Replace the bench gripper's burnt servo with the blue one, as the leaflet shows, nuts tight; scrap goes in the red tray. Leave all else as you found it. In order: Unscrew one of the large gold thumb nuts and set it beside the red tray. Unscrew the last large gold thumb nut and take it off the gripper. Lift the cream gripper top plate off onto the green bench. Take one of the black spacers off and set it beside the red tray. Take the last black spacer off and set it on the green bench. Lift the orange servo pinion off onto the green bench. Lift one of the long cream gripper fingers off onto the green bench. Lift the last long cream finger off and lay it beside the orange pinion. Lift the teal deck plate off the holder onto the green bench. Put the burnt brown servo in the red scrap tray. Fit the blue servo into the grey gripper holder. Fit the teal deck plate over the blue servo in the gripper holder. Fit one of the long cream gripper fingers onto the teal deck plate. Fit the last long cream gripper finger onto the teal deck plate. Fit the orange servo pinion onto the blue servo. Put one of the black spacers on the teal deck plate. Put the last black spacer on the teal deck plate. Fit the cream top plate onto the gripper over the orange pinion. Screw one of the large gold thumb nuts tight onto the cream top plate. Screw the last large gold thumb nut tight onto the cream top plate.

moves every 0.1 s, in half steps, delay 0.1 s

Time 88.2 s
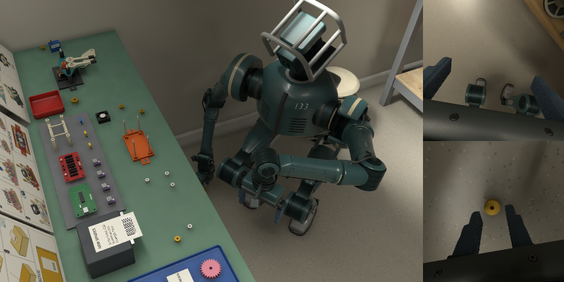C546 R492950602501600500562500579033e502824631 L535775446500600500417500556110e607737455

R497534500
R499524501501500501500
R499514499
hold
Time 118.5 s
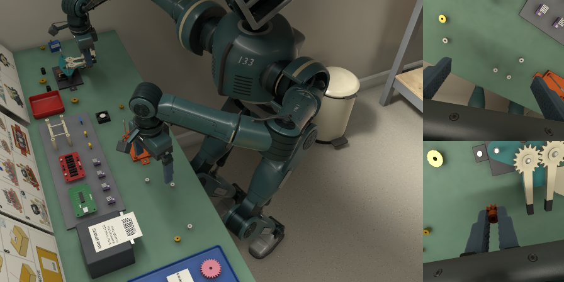C546 R393730564503600499457502590013e429683629 L462713434500600500433500574110e535675425

R590548484502500493500
R565560488
R537564493
R517552498
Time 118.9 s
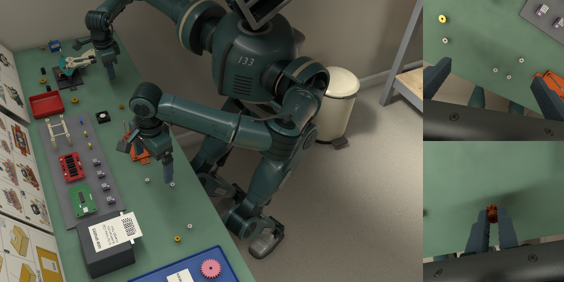C546 R413742561506600501458502591013e430694632 L462713434500600500433500574110e535675425

R504532499
R500514500
hold
R500500500
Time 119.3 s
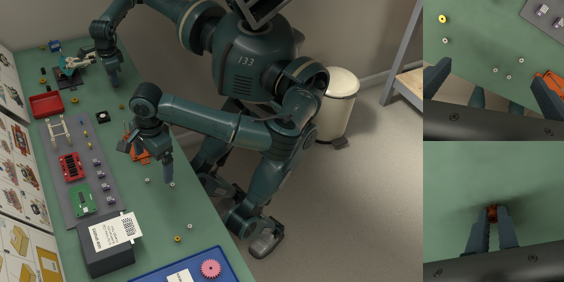C546 R414748561507600501458502591013e430697632 L462713434500600500433500574110e535675425

hold
R500500500500500500510
R500500500500500500509
hold
hold
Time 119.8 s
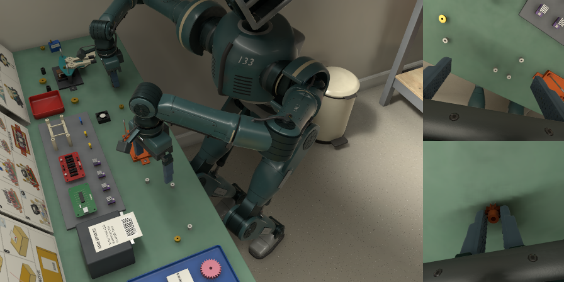C546 R414748561506600501458502591020e430697632 L462713434500600500433500574110e535675425

R500496500
R499478501
R494456503
R480438511
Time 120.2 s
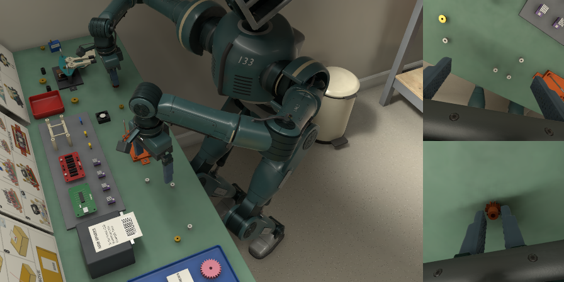C546 R413745561506600501458502591022e430697632 L462713434500600500433500574110e535675425

R463432522500500503497
R442448535
R427470545500500503500
R419480549498500504500
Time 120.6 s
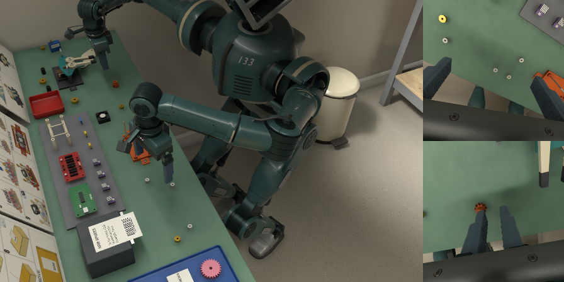C546 R404733567505600500458502591019e431696632 L462713434500600500433500574110e535675425

R418484550498498504500
R418484550500498506500
R421488547500500506500
R440508535500500506500
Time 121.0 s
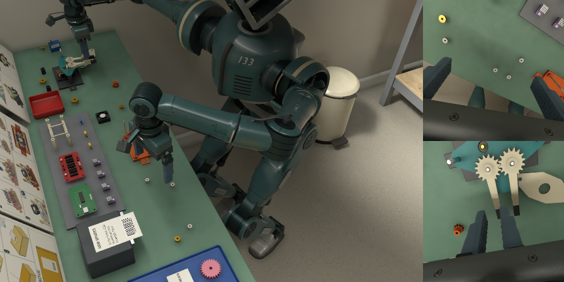C546 R386729577502600498457503590019e431697633 L462713434500600500433500574110e535675425

R460528524
R480530514
R493520504
R499510499
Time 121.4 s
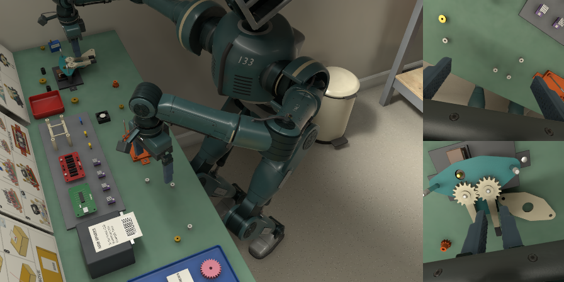C546 R379733582501600498457502590019e431697632 L462713434500600500433500574110e535675425

hold
hold
hold
R501510499501504501500
R500520497501506501500
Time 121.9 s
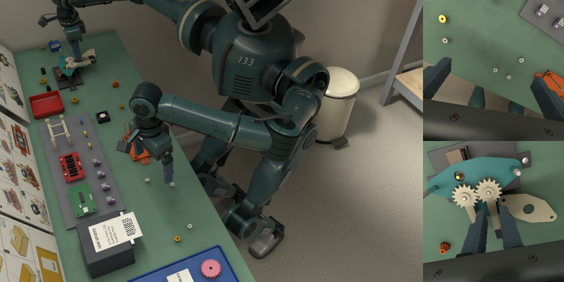C546 R378734582501600498457502590019e431698633 L462713434500600500433500574110e535675425

R499524499500504500500
R500522500
R500514500
hold
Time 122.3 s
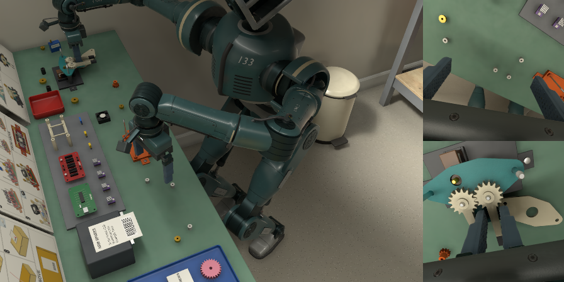C546 R378739581500600498460501592019e431700633 L462713434500600500433500574110e535675425

hold
R500500500500500500488
hold
hold
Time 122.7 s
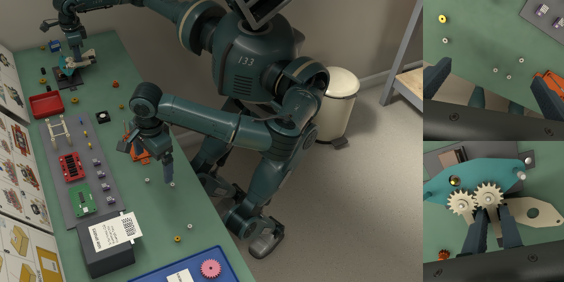C546 R378739581500600498460501592016e431701633 L462713434500600500433500574110e535675425

hold
hold
hold
R500480500
R503458500
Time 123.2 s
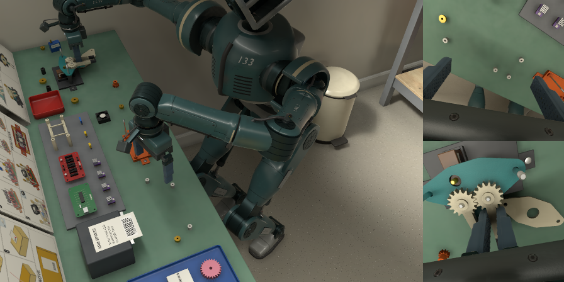C546 R378739581500600498460501592010e431701633 L462713434500600500433500574110e535675425

R518442505
R535440511501500499500
R537466509502498496500e506516506
R532492508e510508510
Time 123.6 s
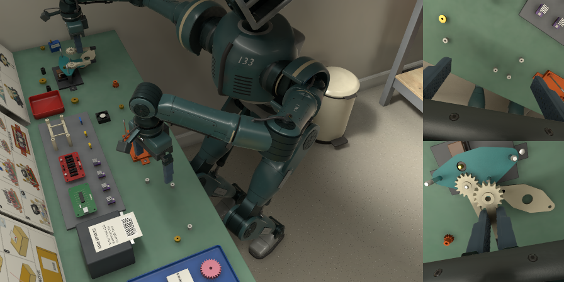C546 R382728583500600499460501592010e431701633 L462713434500600500433500574110e535675425

R529506508502498496500e514508515
R528506506e514504515
R528504506500498497500e515502516
R529504508e515504513
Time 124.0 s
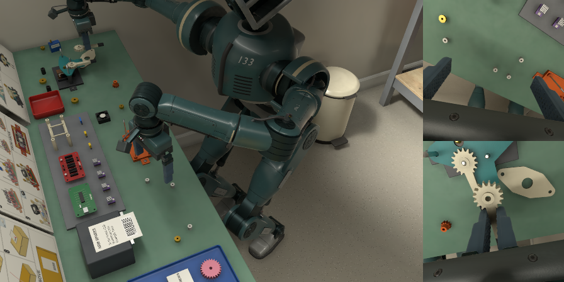C546 R389727585502600500459501591010e434703635 L462713434500600500433500574110e535675425

R539510512502498496500e523504522
R563522520503498494500e539514529
R572544523502498493500e551528534
R553566518e550536530
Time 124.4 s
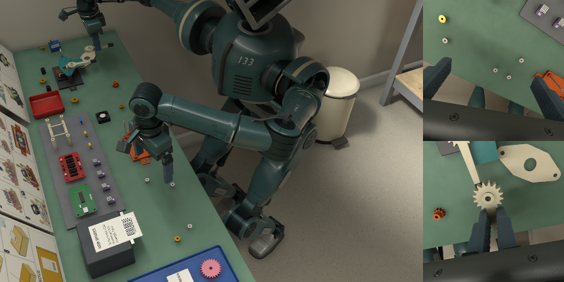C546 R399730588504600501458501591010e440705640 L462713434500600500433500574110e535675425

R531580509e538542517
R514574503501500499500e522538506
R503556500e513522502
R500538500
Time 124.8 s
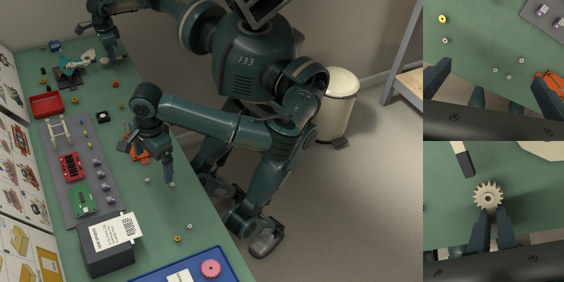C546 R407746590506600502458501591010e448713644 L462713434500600500433500574110e535675425

R500520500
R500508500
hold
hold
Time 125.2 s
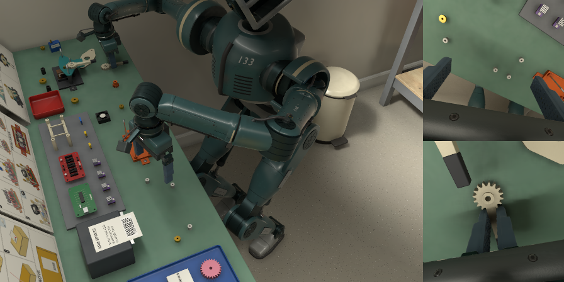C546 R407751590506600502458501591010e449714645 L462713434500600500433500574110e535675425

R500500500
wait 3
R500500500500500500510
R500500500500500500509
hold
hold
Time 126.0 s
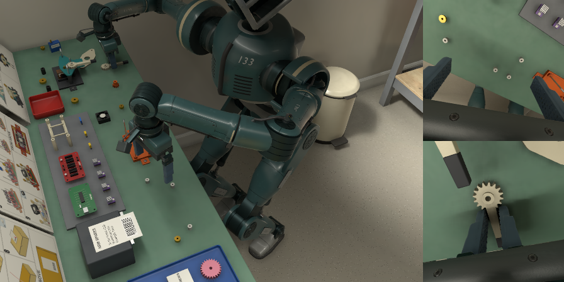C546 R407751590506600502458501591019e449714645 L462713434500600500433500574110e535675425

R500496500
R499476499
R493454496
R478436488499500501500
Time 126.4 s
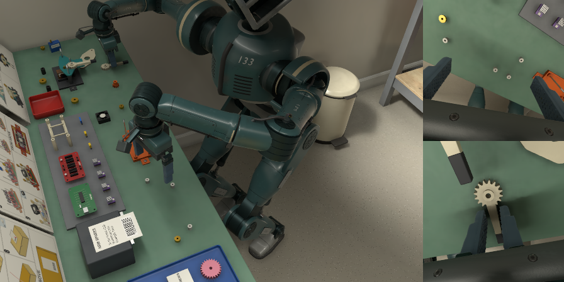C546 R407748590506600502458501591019e449714645 L462713434500600500433500574110e535675425

R461432476
R443444463498500504500
R429458454498500507500
R426466451497500506500
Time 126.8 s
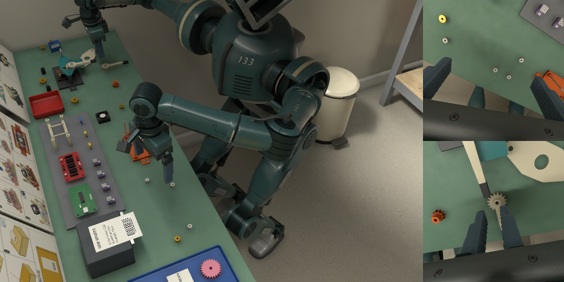C546 R397734584504600500458501591019e439707639 L462713434500600500433500574110e535675425

R429476454497500506500
R444500465
R464520479498500504500
R483524491
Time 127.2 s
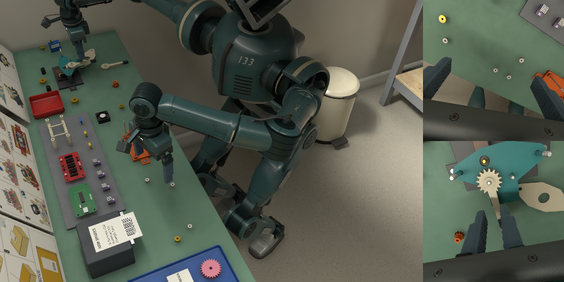C546 R383731575501600499457502590019e429695631 L462713434500600500433500574110e535675425

R496518498
hold
hold
hold
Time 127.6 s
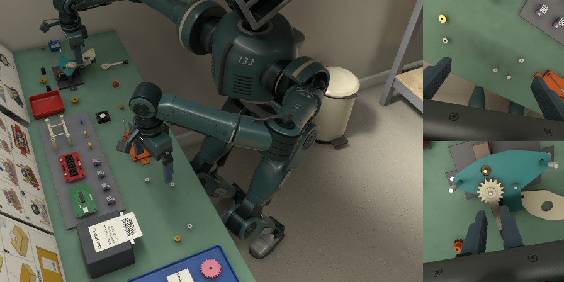C546 R382734575500600498457502591019e429695631 L462713434500600500433500574110e535675425

R500510503501496501500
R497518506501492501500
R497524506500494500500
R500522503
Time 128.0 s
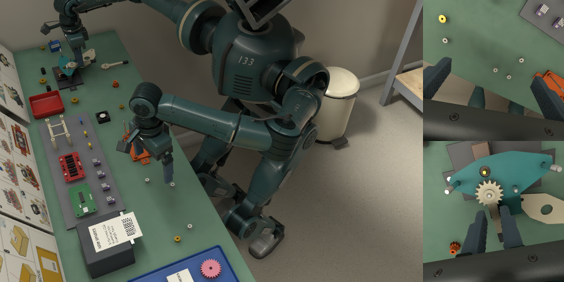C546 R381736575500600499454501589019e429696631 L462713434500600500433500574110e535675425

hold
R500504500
hold
R500500500500500500487
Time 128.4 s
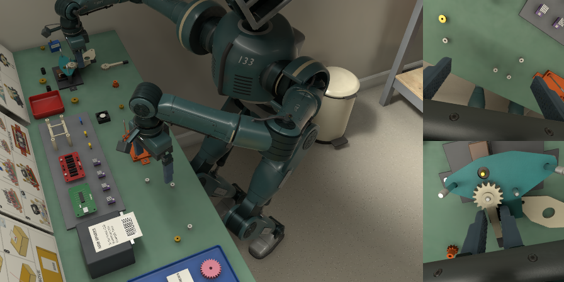C546 R382739575500600499454501589019e430696631 L462713434500600500433500574110e535675425

hold
hold
hold
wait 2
R500476500
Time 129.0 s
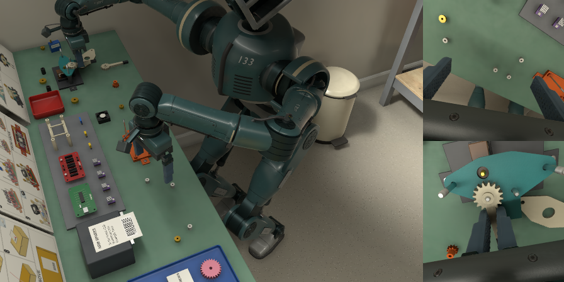C546 R382739575500600499454501589010e430696631 L462713434500600500433500574110e535675425

R504456499
R530464494501502499500
R558490489503502494500
R577524485503504492500
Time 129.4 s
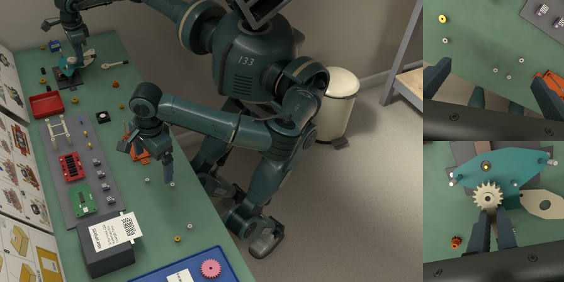C546 R384733575500600499455501589010e430696631 L462713434500600500433500574110e535675425

R578554484502504490500
R557570487500504492500
R536574494
R516556499
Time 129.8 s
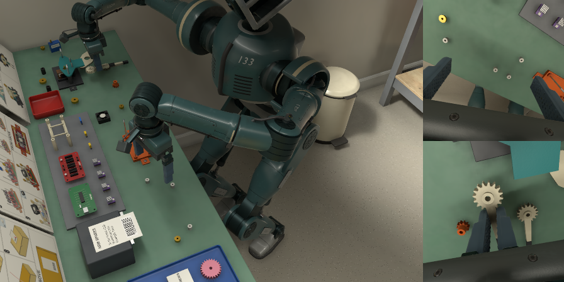C546 R399742572506600501457502590010e433700635 L462713434500600500433500574110e535675425

R504534499
R500514500
R500504500
hold
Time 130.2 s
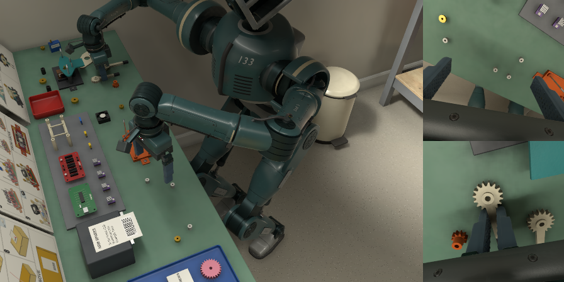C546 R401750571506600501457502590010e434702636 L462713434500600500433500574110e535675425

hold
R500500500
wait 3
R500500500500500500510
R500500500500500500509
hold
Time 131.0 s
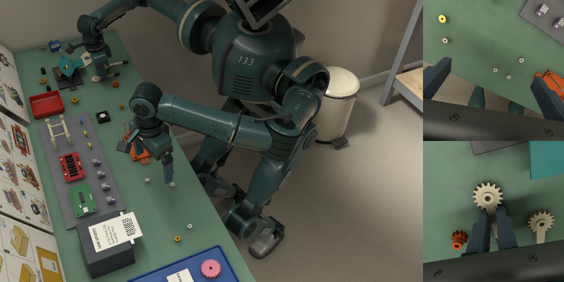C546 R401750571506600501457502590016e434702636 L462713434500600500433500574110e535675425

hold
R499492501
R499470501
R489448503
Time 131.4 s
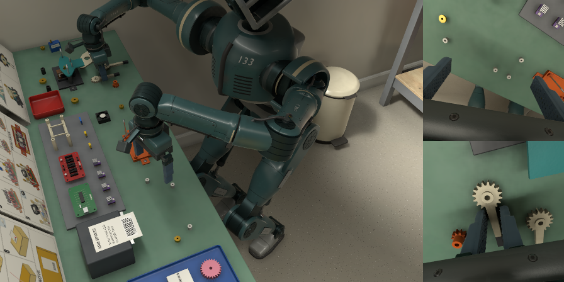C546 R401749571506600501457502590019e434702636 L462713434500600500433500574110e535675425

R467432509500500503500
R443430515498500504537
R424444522498500507500
R420466523498500507500
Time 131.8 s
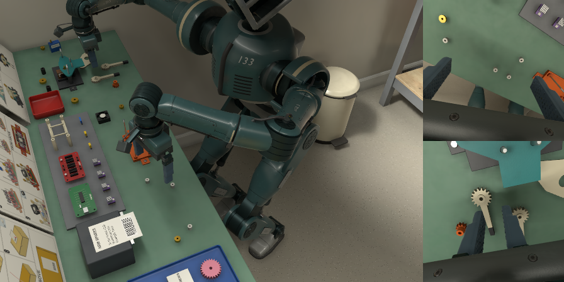C546 R392735574504600499457502590029e432699634 L462713434500600500433500574110e535675425

R429494521498500507500
R450516514
R477522508500500503500
R494518503
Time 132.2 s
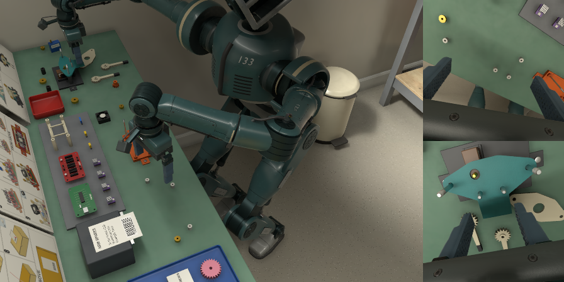C546 R380733578501600498457502590056e429695631 L462713434500600500433500574110e535675425

R500510500
hold
hold
R500510500
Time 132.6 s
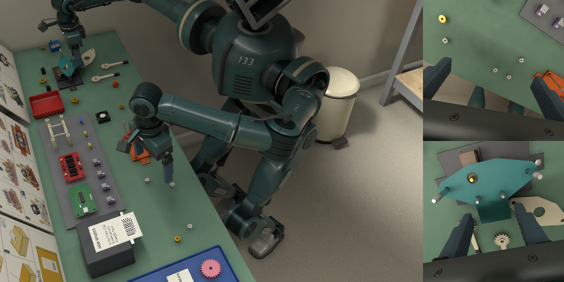C546 R379736578500600498457502590056e430696631 L462713434500600500433500574110e535675425

R500518500500502500500
R500518500
R500514500
hold
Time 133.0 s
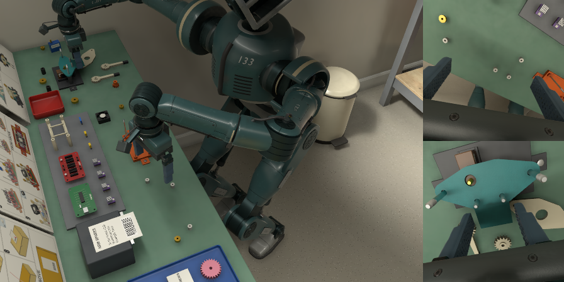C546 R379739578500600498458502591056e430696632 L462713434500600500433500574110e535675425

hold
R500500500501500501481
hold
R500500500500500500500
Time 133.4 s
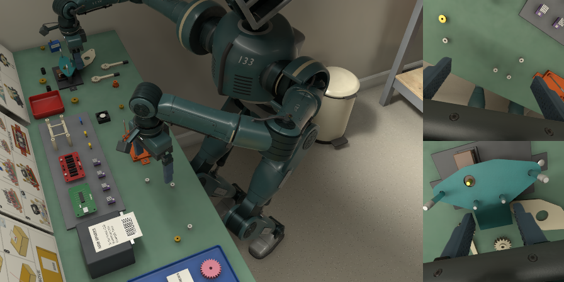C546 R379740578499600499458501591049e430697632 L462713434500600500433500574110e535675425

hold
hold
hold
R500478500500500500490
R500452500
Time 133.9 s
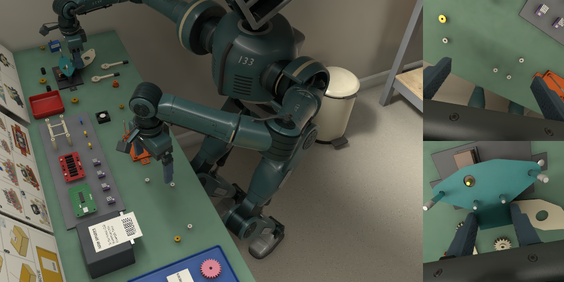C546 R379739578500600499458501591045e430697632 L462713434500600500433500574110e535675425

R500438500
R503438497
R519440479
R538452459
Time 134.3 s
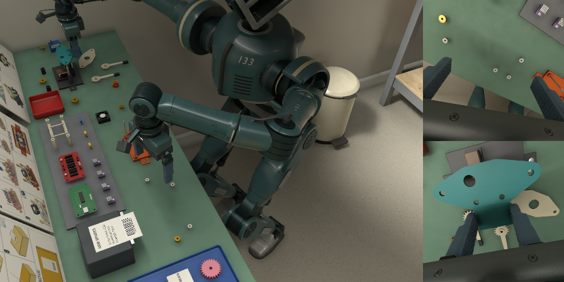C546 R380726577499600498458501591045e429694630 L462713434500600500433500574110e535675425

R554490441
R564530431499500499500
R568550427e490500490
R568552427
